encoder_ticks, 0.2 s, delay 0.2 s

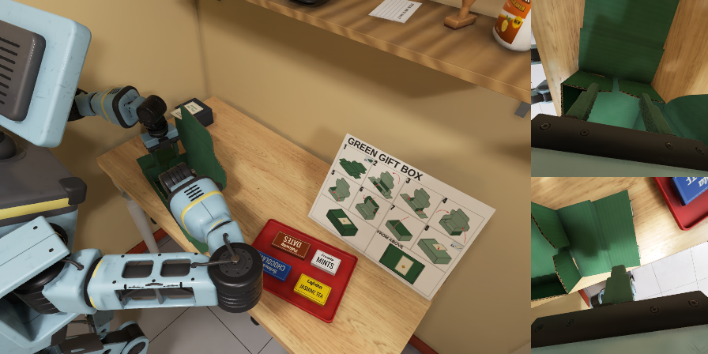R joints 118 51 -96 131 79 -85 91, 404 -199 98, 11 -2 -99, -18 -98 0, 0. L joints 102 29 -77 97 75 -96 145, 517 123 80, 2 0 -100, 98 -19 2, 64. Torso joints 386. Base. Camera 122 -731 902, 50 47 -72, 69 -72 0
3390,2627,954,3535,2951,1080,3083,0,3211,2381,1174,3157,2906,952,3697,64,386,0,0,2048

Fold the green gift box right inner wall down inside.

3348,2694,926,3397,2976,1134,2881,0,3201,2376,1166,3139,2904,958,3686,65,387,0,0,2048
